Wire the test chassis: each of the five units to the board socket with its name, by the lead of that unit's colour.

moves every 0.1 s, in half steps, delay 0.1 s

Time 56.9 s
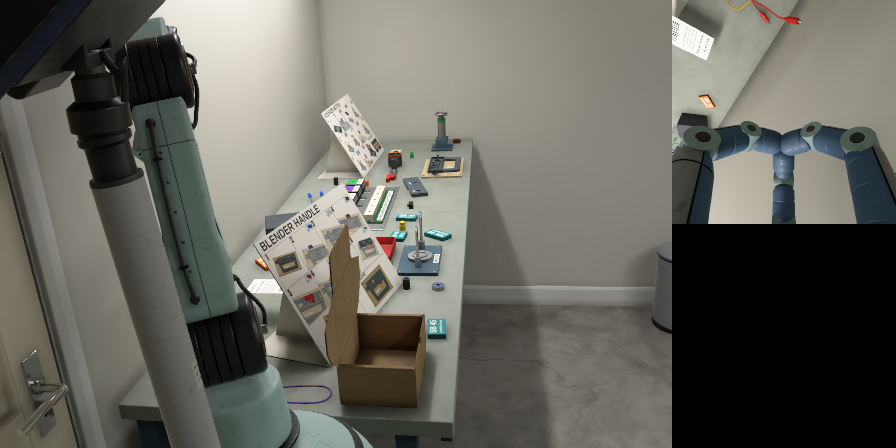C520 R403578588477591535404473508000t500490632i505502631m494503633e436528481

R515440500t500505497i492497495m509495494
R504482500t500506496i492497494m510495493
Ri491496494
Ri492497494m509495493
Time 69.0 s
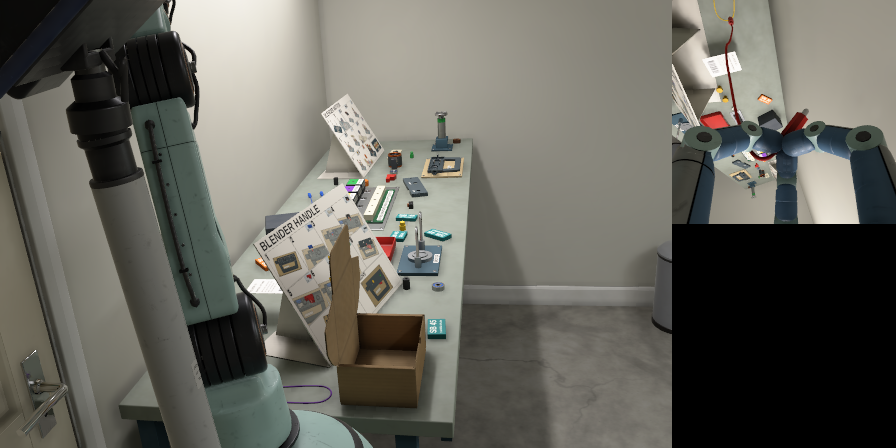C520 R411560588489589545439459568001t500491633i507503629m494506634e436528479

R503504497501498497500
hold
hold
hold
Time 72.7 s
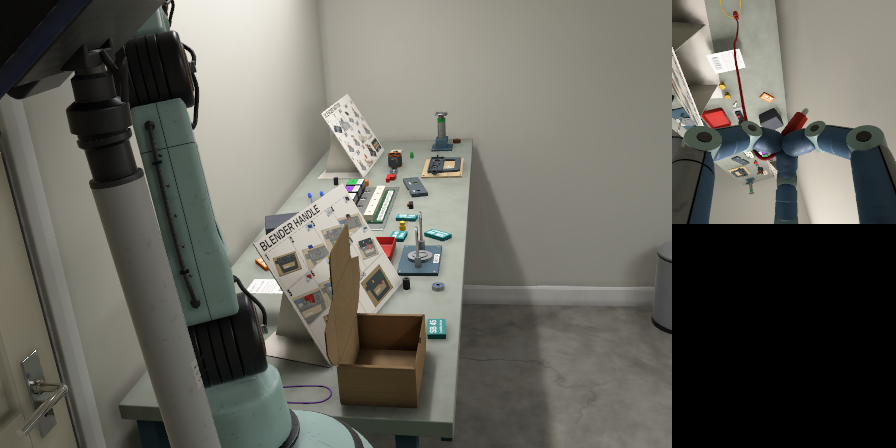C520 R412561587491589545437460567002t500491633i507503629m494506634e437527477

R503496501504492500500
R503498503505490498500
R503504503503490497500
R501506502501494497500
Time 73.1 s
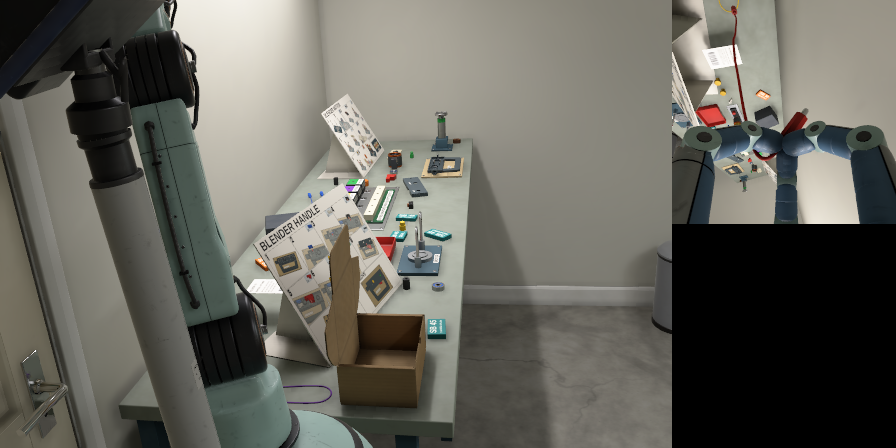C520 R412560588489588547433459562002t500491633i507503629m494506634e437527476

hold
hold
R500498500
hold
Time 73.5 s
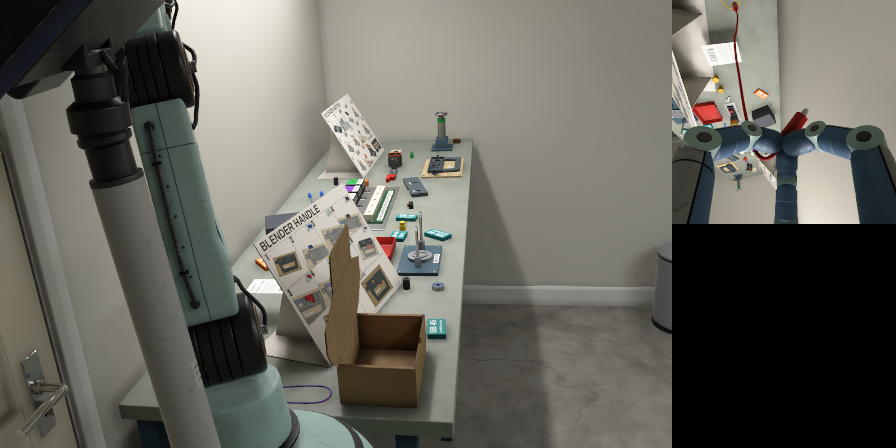C520 R412561588489588547432459561002t500491633i507503629m494506634e437527476

hold
B497501500
B489505500
B477511500
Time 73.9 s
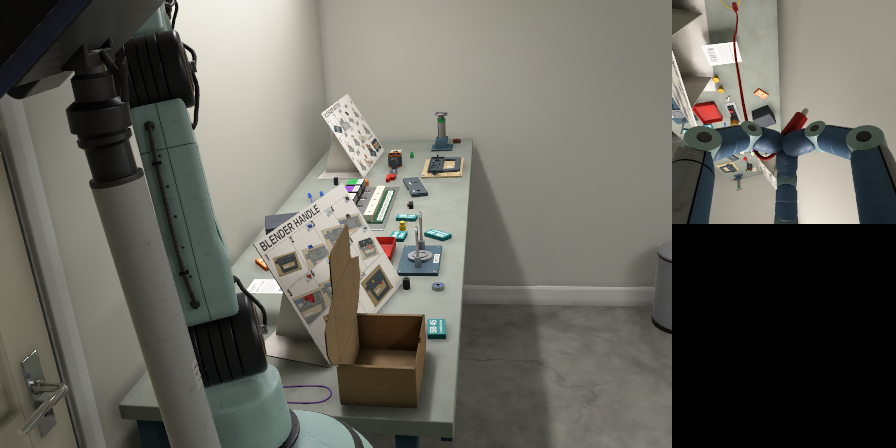C520 R412561588489588547432459561002t500491633i507503629m494506634e437527476

B466517500
B457521500
R505498496 B450524500
B444527501
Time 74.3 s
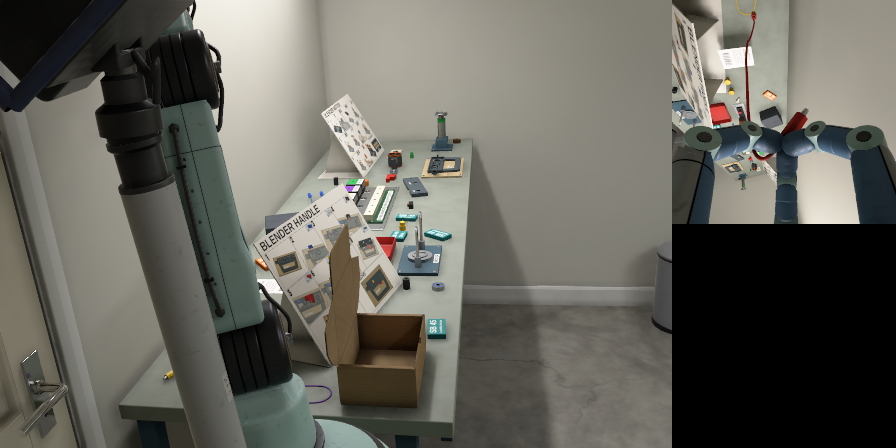C520 R424561579489588547432459561002t500491633i507503629m494506634e449527467

B442528501
B442528500
B444527500
B450524500
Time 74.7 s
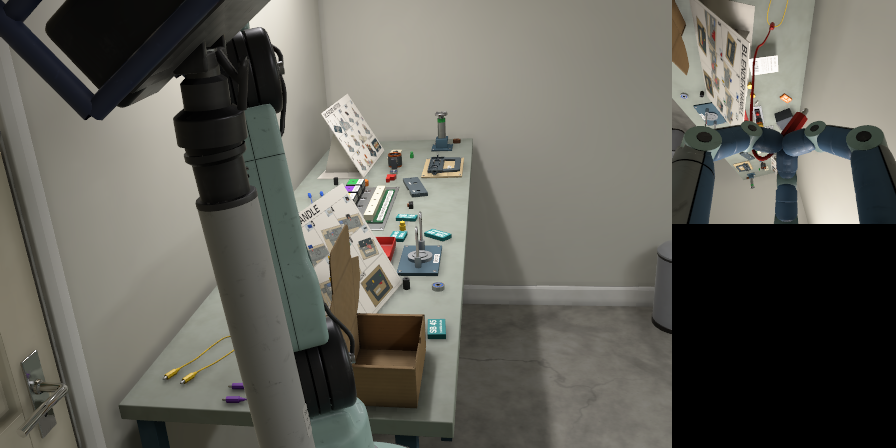C520 R445561562489588547432459561001t500491633i507503629m494506634e470527450

B457521500
B464517500
B475512501
B487507500
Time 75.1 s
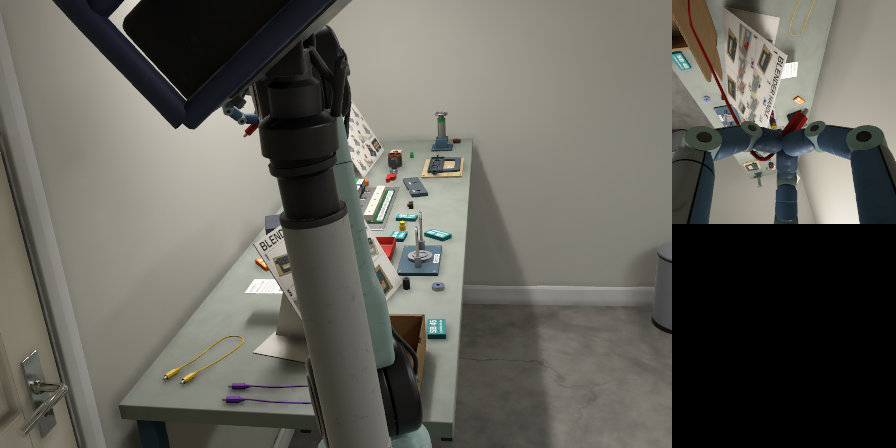C520 R464561547489587547432459560002t500491633i507503629m494506634e490527435

B495501500
B494496500
B486492500
B477489500
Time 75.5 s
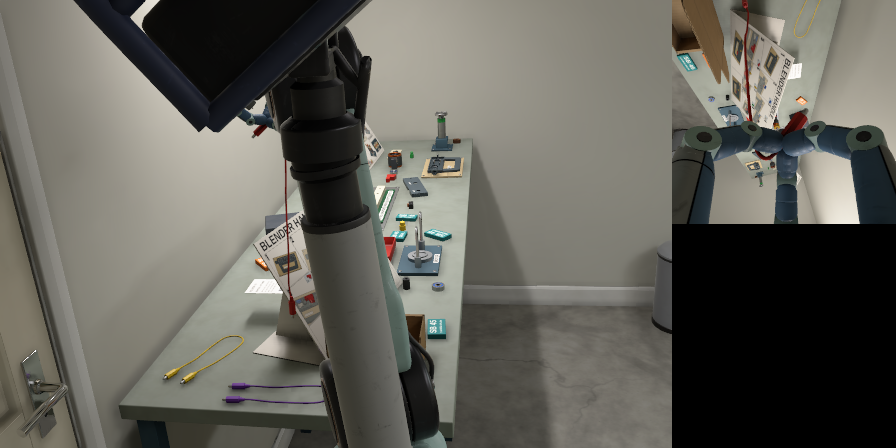C520 R465561546489588547432459560002t500491633i507503629m494506634e492527434

B468485500
B461481500
B454477500
B450475500
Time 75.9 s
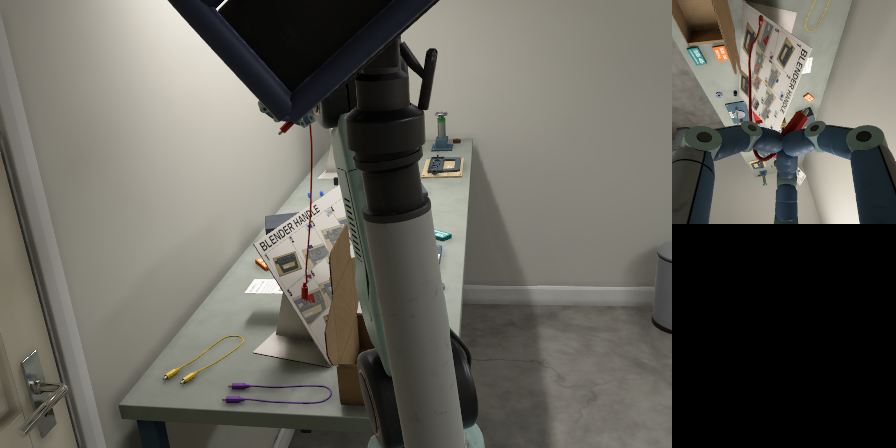C520 R482561550489588547432459560002t500491633i507503629m494506634e511527439

B446473500
B441471500
B439470500
B438469500
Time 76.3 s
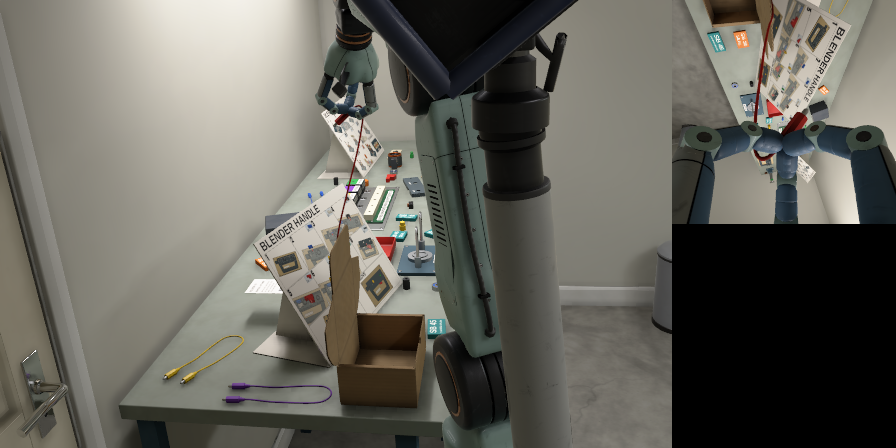C520 R509561557489588547432459560002t500491633i507503629m494506634e538527446

B438469499
B438469499
B440471500
B443472500
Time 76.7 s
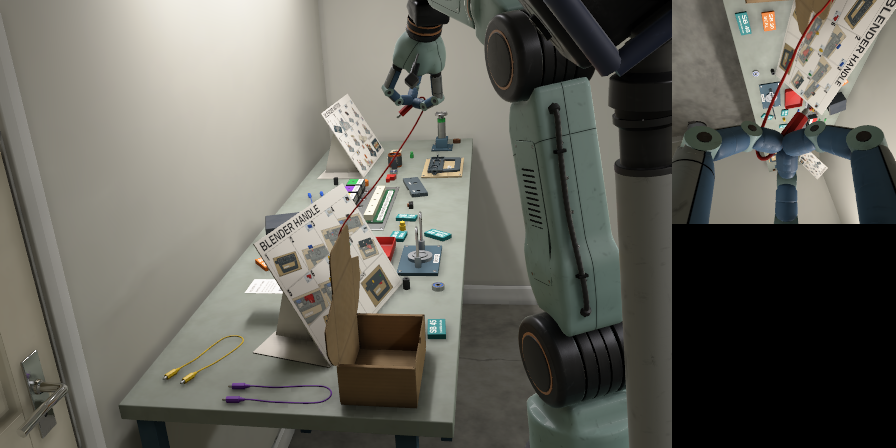C520 R535561564489588547432459561002t500491633i507503629m494506634e560527452

B447474500
B453476500
B460480500
B466483500
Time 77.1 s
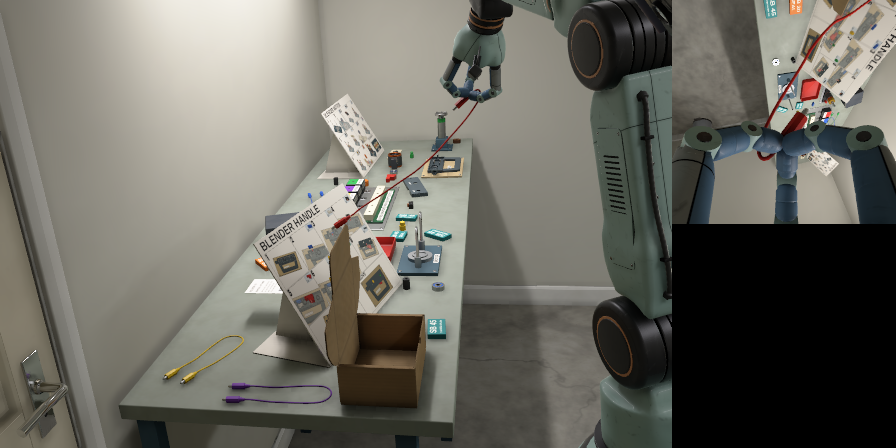C520 R563561571489588547432459561002t500491633i507503629m494506634e589527459

B473487500
B481491500
B489495500
B497497500
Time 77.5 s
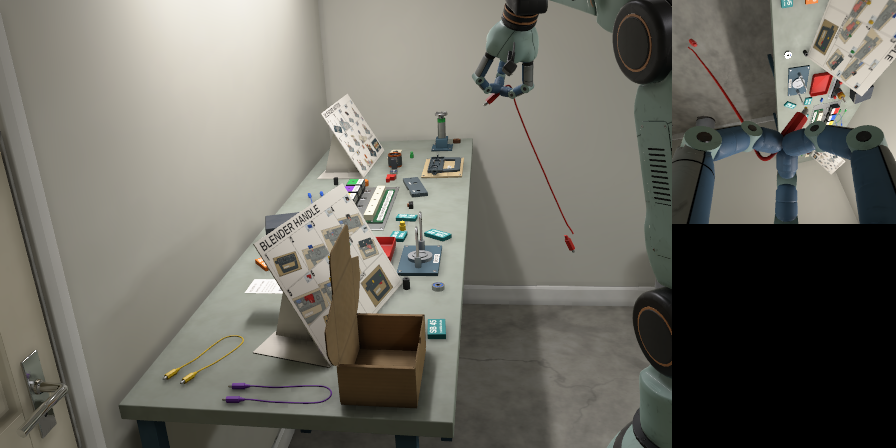C520 R574561573489588547432459561002t500491633i507503629m494506634e598527461

B501497500
B502494500
B502490500
B503486500
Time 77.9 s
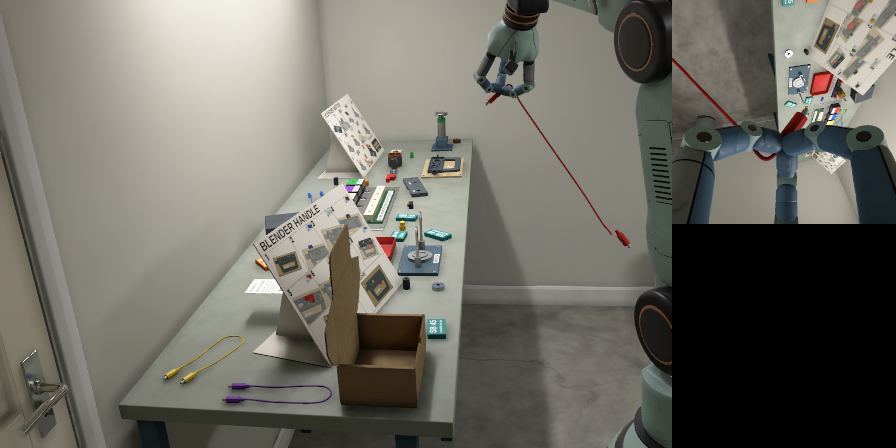C520 R573561574489588547432459560002t500491633i507503629m494506634e599527463

B504482500
B504478500
B505475500
B506472500
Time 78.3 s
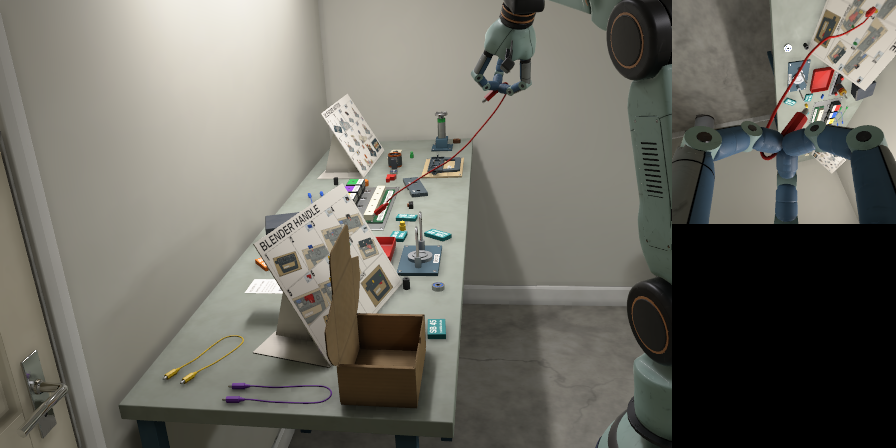C520 R574561582489588547432459560002t500491633i507503629m494506634e599527470

B507470500
B507468500
B508466500
B508464501
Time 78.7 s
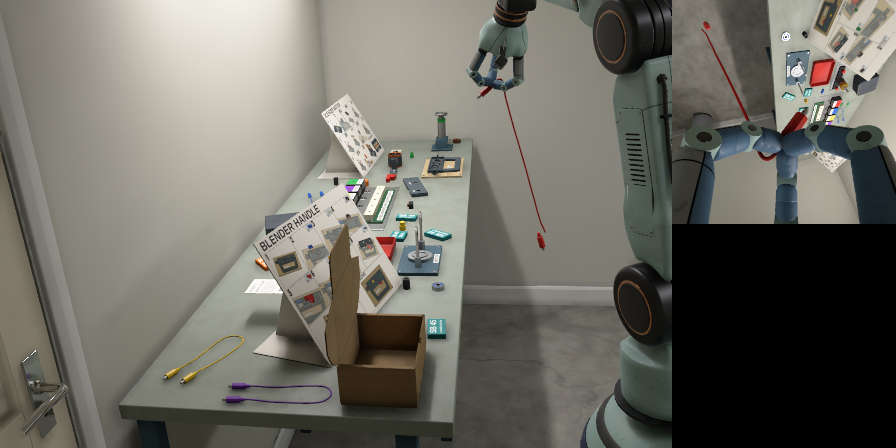C520 R574561595489588547432459560002t500491633i507503629m494506634e599527483

B508463501
B508461500
B509461500
B509461500
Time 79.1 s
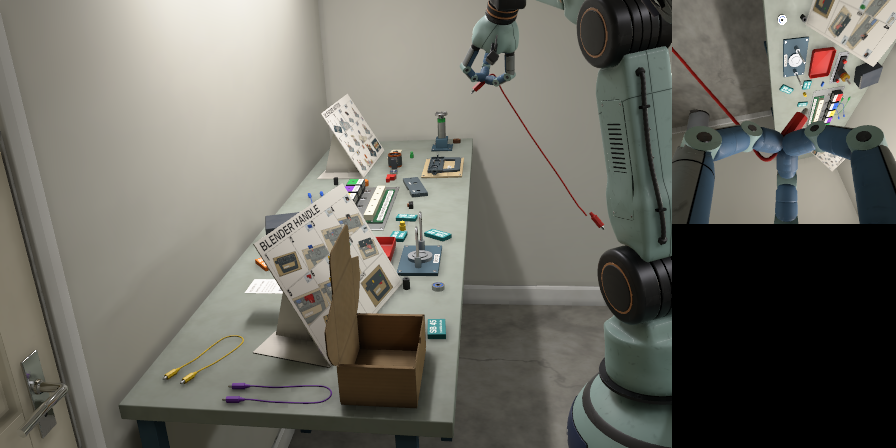C520 R574561612489588547432459560002t500491633i507503629m494506634e599527500

B509461500
B509461500
B508464500
B508465500
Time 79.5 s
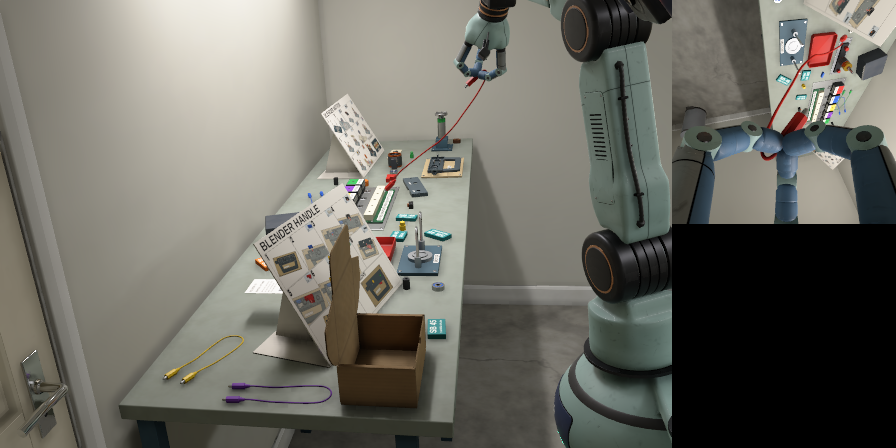C520 R573561631489588547432459560002t500491633i507503629m494507634e599527521

B507466500
B507468500
B507471500
B506473501
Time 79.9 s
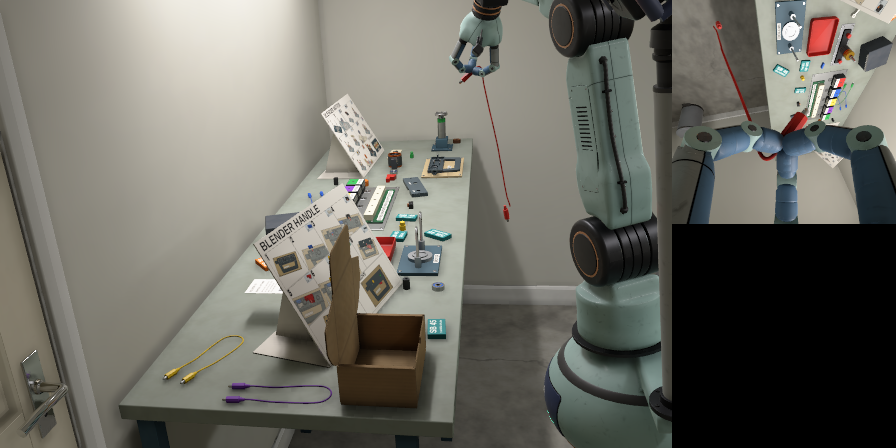C520 R573561644489588547432459560002t500491633i507503629m494506634e599527532

B505476501
B504480500
B504483500
B503486500
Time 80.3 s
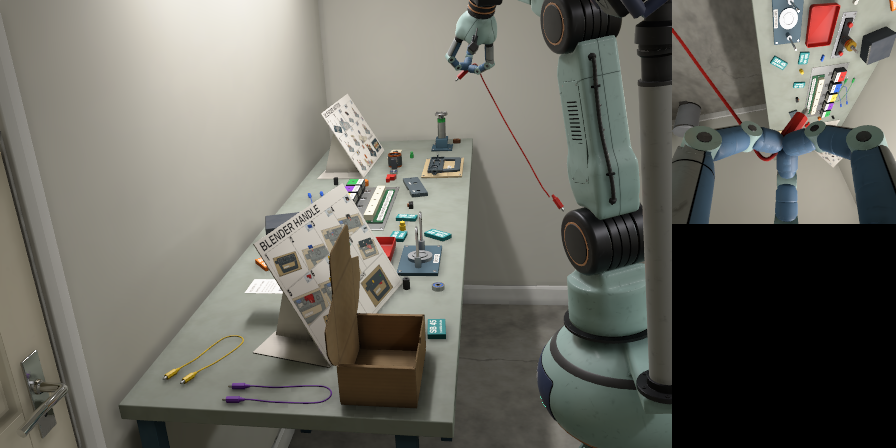C520 R573561655489588547432459560002t500491633i507503629m494507634e599527543

B502490500
B501494500
hold
hold
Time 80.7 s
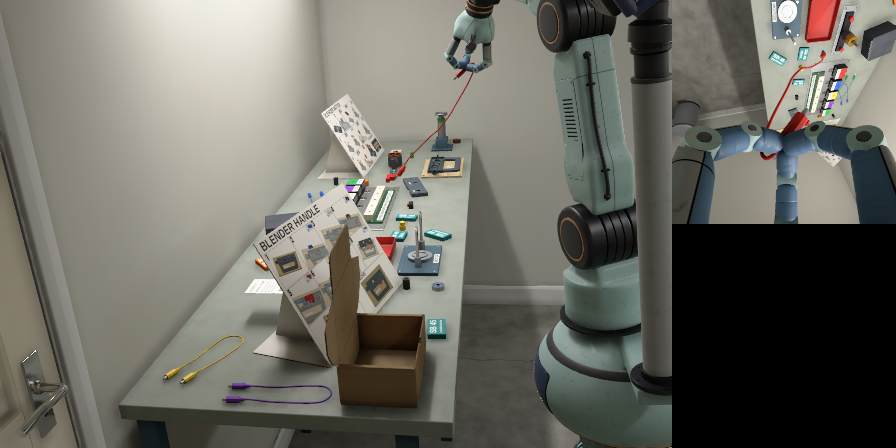C520 R573561660489588547432459560001t500491633i507503629m494507634e599527548

B501499500
B501497500
B501496500
B501495500
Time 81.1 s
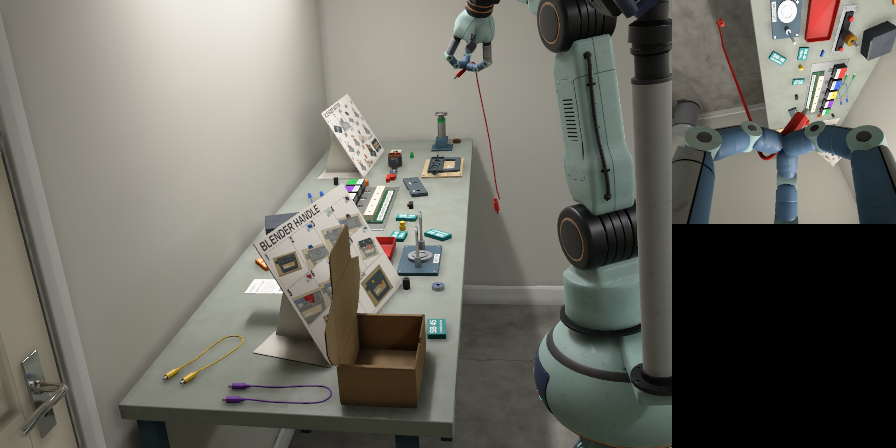C520 R573561660489588547432459560001t500491633i507503629m494507634e598527549

B501494500
B501494500
B502493500
B502492500
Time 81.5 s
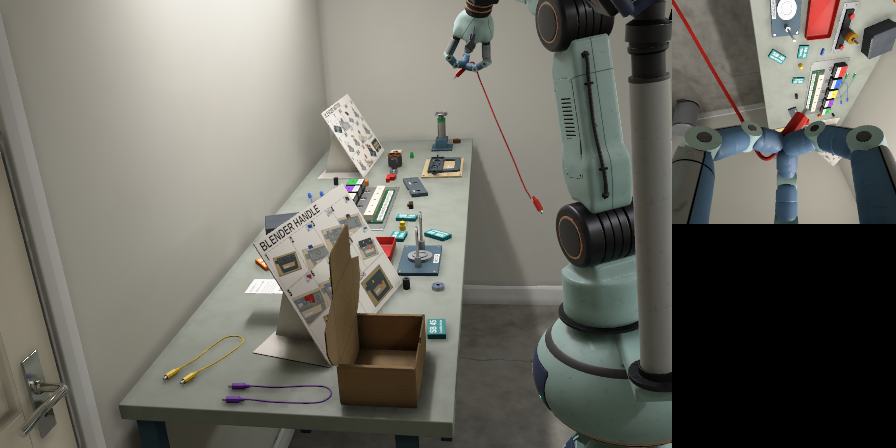C520 R573561662489588547432459560001t500491633i507503629m494507634e599527551

B502491500
B502491500
B502491500
B502490500
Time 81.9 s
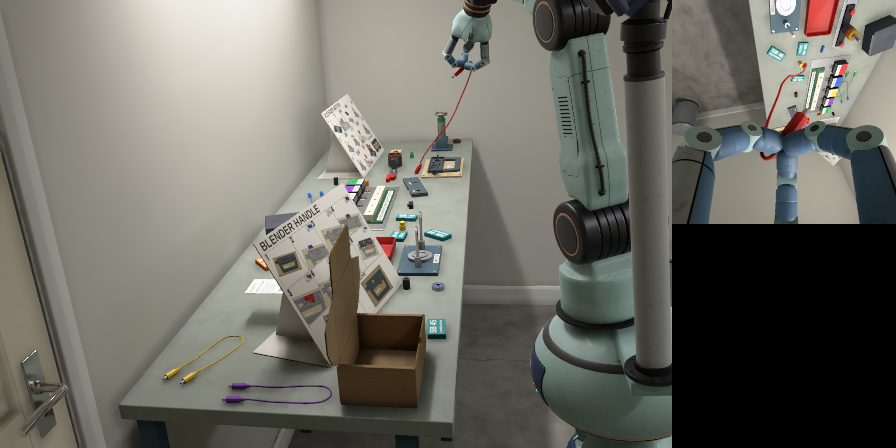C520 R573561666489588547432459560001t500491633i507503629m494507634e598527554

B502490500
B503489500
B503489500
B502490500
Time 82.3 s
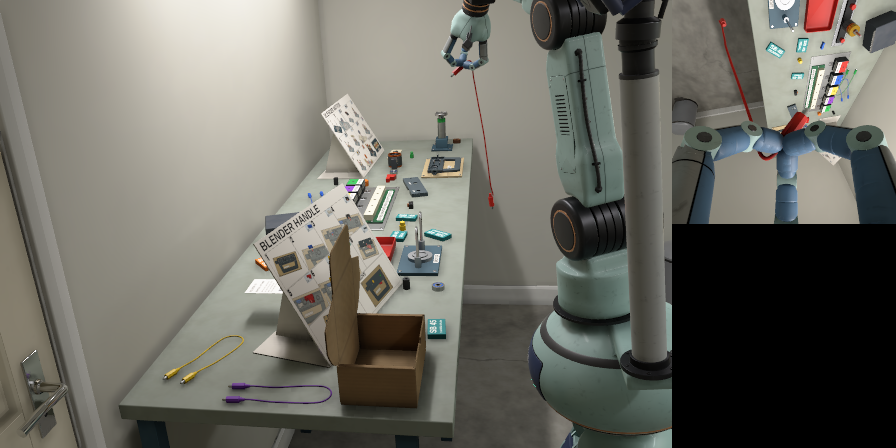C520 R573561671489588547432459560001t500491633i507503629m494507634e598527559

B502490500
B502490500
B502490500
B502490500
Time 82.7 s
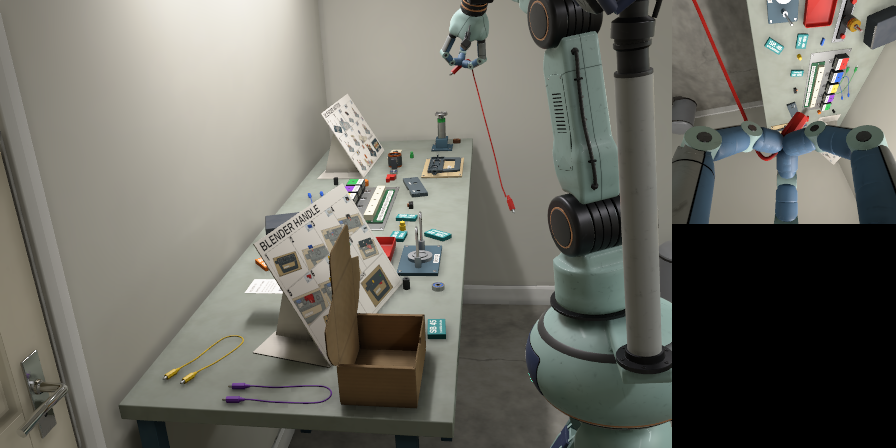C520 R573561675489588547432459560001t500491633i507503629m494507634e598527563

B502491500
B502492500
B502493500
B502493500
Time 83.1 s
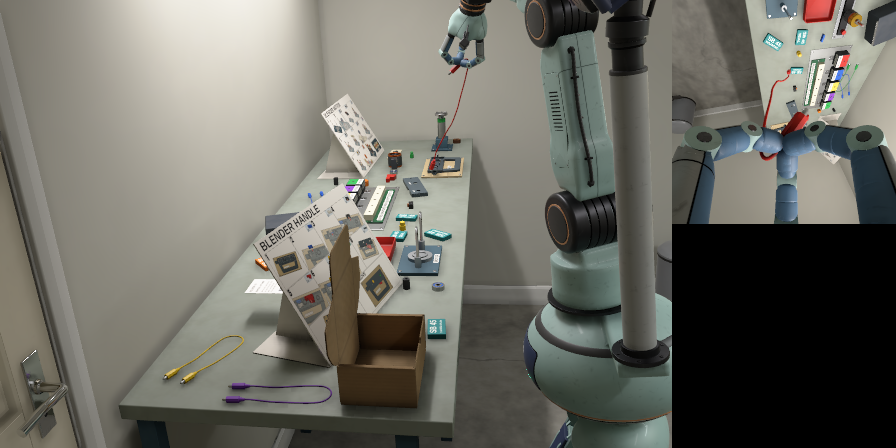C520 R573561679489588547432459560001t500491633i507503629m494507634e598527568

B501494500
B501495500
B501496500
B501496500
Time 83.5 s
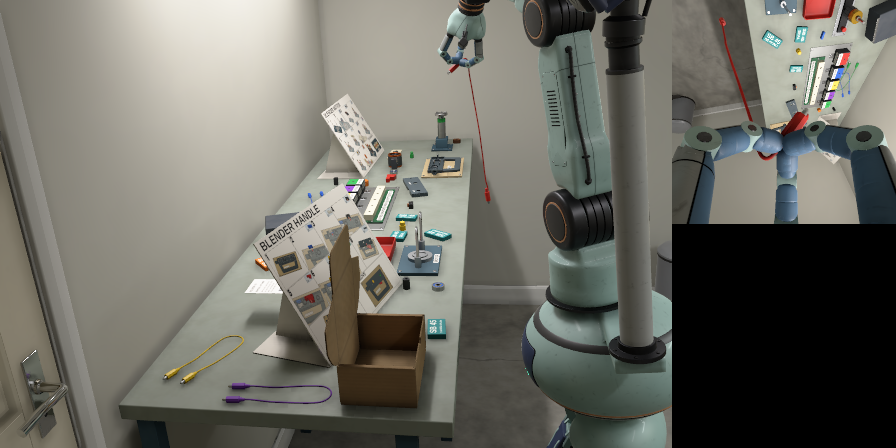C520 R573561682489588547432459560001t500491633i507503629m494507634e598527570

hold
B500499500
hold
hold
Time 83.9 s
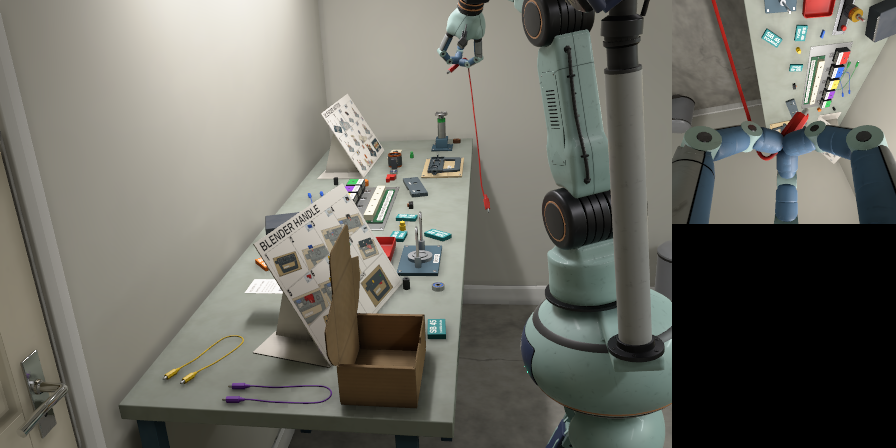C520 R573561683489588547432459560001t500491633i507503629m494507634e598527571

B500499500
hold
B501498500
hold
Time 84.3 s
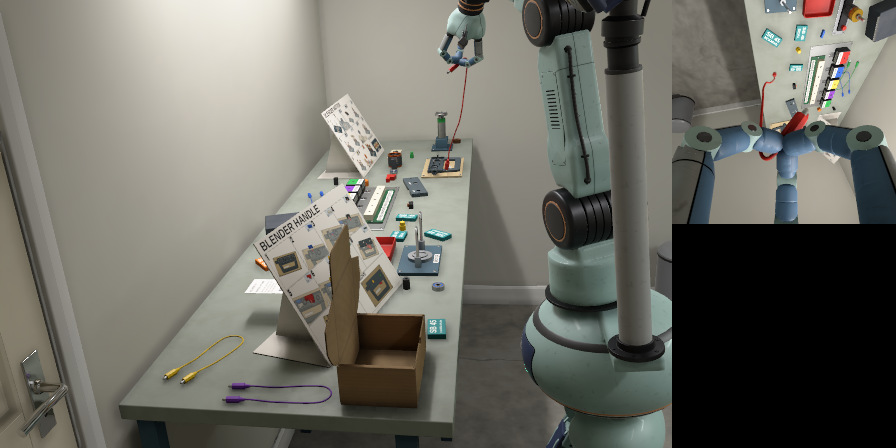C520 R573561684489588547432459560001t500491633i507503629m494507634e598527572

B501498500
B500498500
B500497500
B501497500
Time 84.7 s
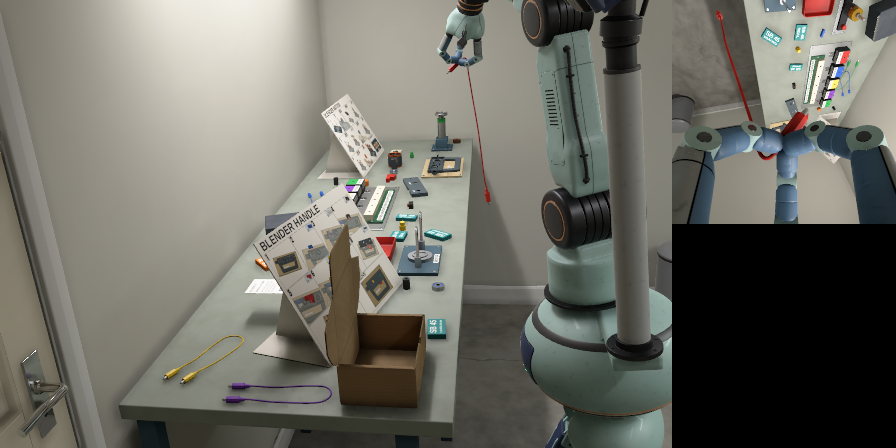C520 R573561684489588547432459560001t500491633i507503629m494507634e598527573

B501496500
B501496500
B501496500
B501496500
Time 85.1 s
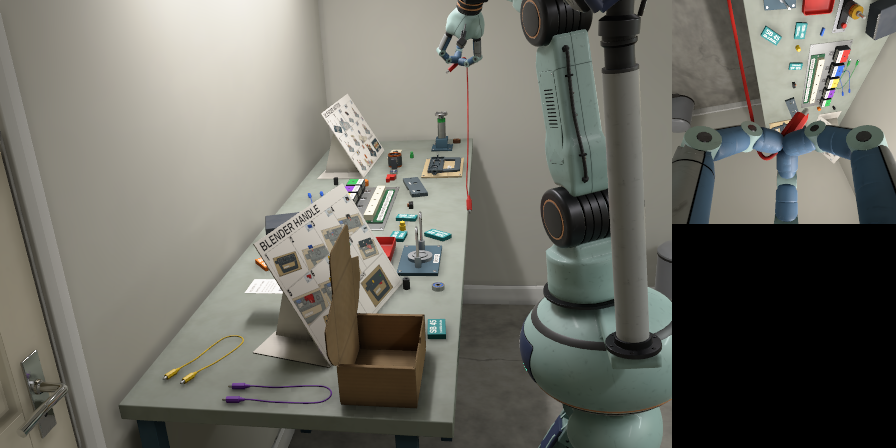C520 R573561686489588547432459560001t500491633i507503629m494507634e598527574

B501496500
B501496500
B501495500
B501495500
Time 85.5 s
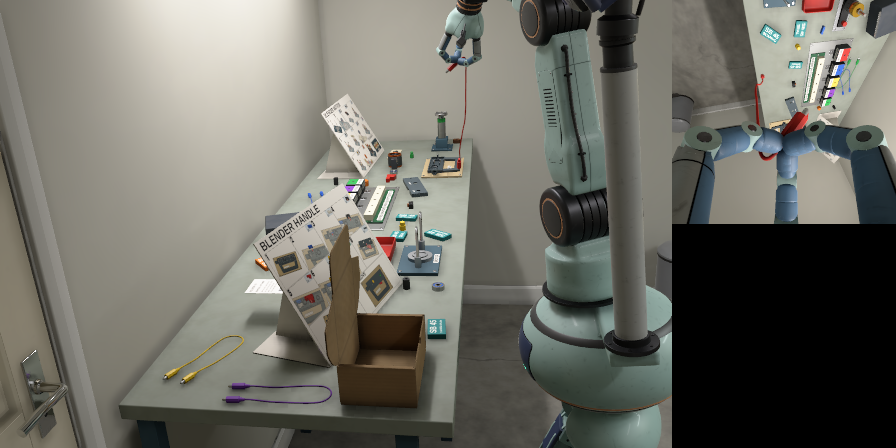C520 R573561688489588547432459560001t500491633i507503629m494507634e598527576

B501495500
B501495500
B501495500
B501495500
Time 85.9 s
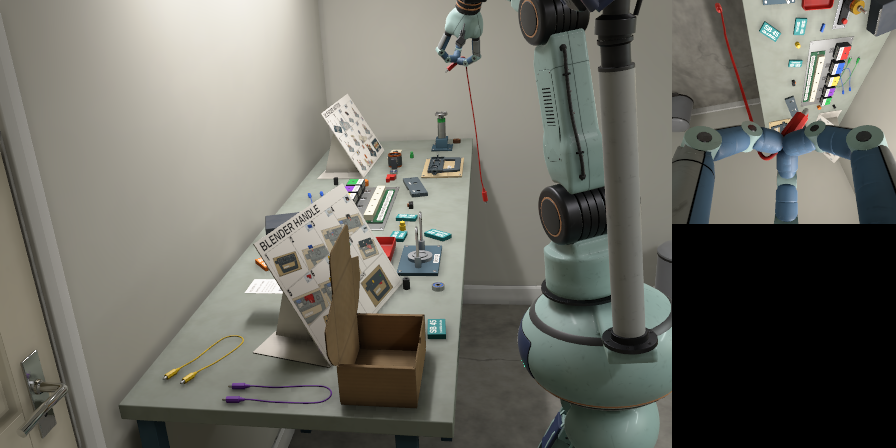C520 R573561690489588547432459560001t500491633i507503629m494507634e598527578

B501494500
B501494500
B501494500
B502495500
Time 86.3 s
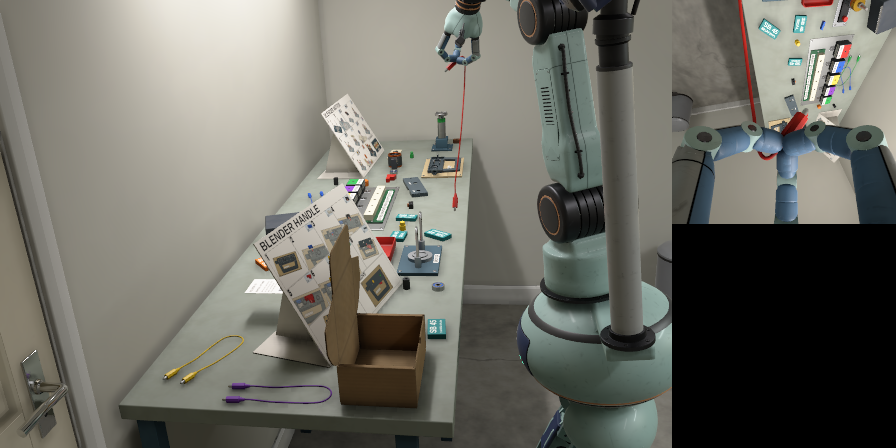C520 R573561693489588547432459560001t500491633i507503629m494507634e598527581

B502495500
B501495500
B501495500
B501495500
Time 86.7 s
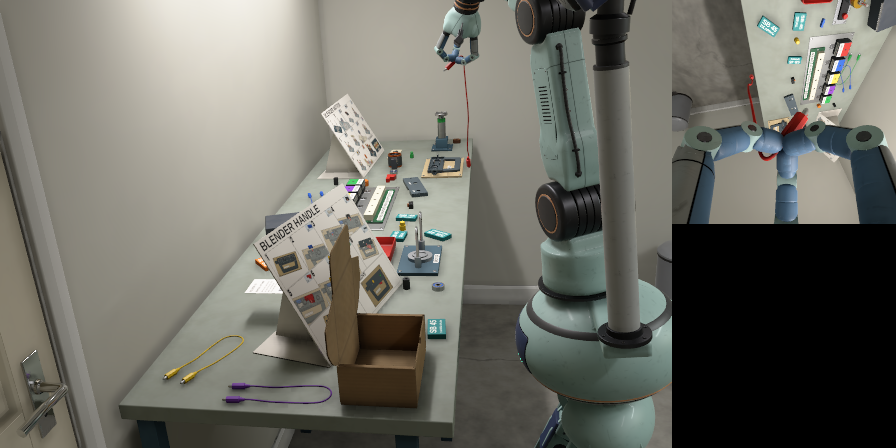C520 R572561695489588547431459560001t500491633i507503629m494507634e598527583

B501495500
B501495501
B501496501
B501496500
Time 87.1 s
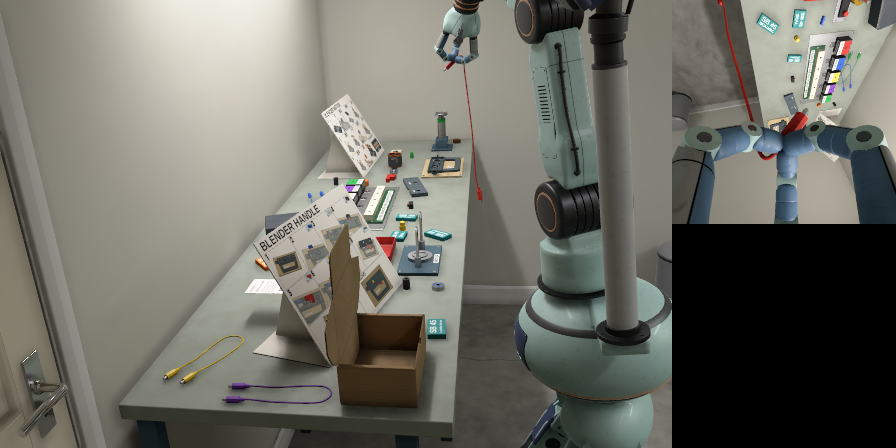C520 R573561697489588547431459560001t500491633i507503629m494507634e598527585

B501496499
B501496500
B501497500
B500497500
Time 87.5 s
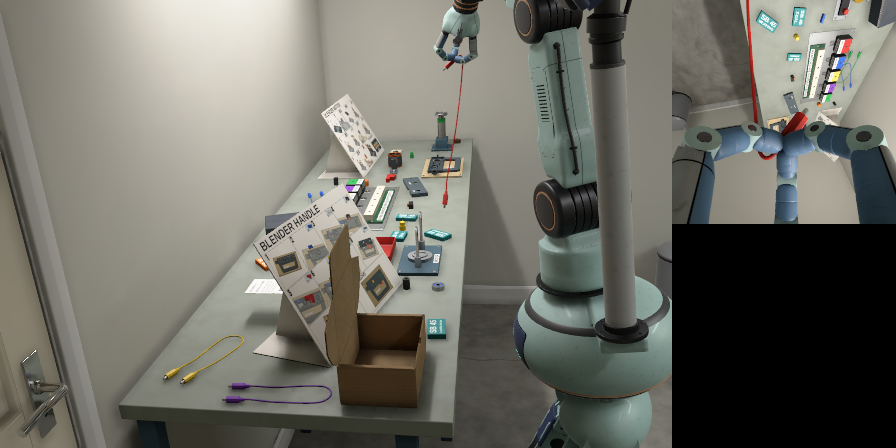C520 R573561699489588547431459560001t500491633i507503629m494507634e598527587

B500497500
B501497500
hold
B500498500
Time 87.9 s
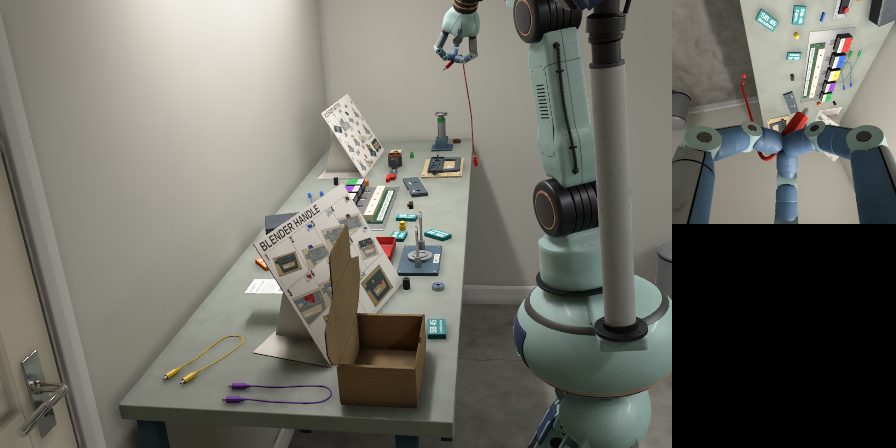C520 R573561700489588547432459560001t500491633i507503629m494507634e598527588

hold
B500499500
hold
hold
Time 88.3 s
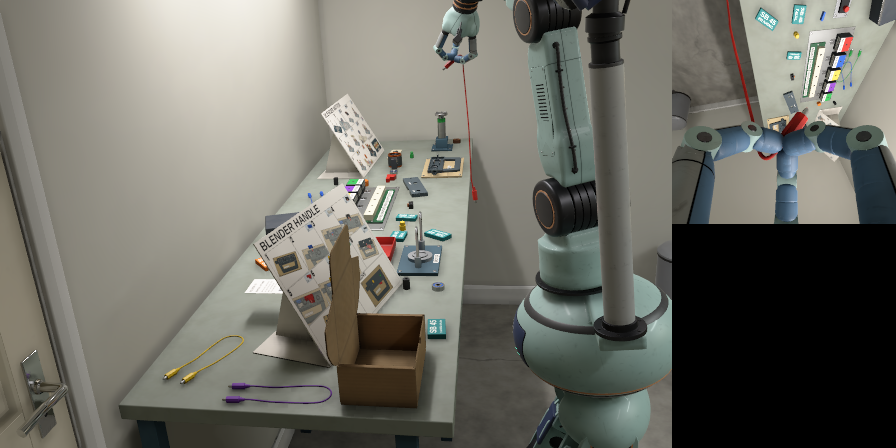C520 R573561701489588547432459560001t500491633i507503629m494507634e598527589

B501499500
B501497500
B501494500
B502490500
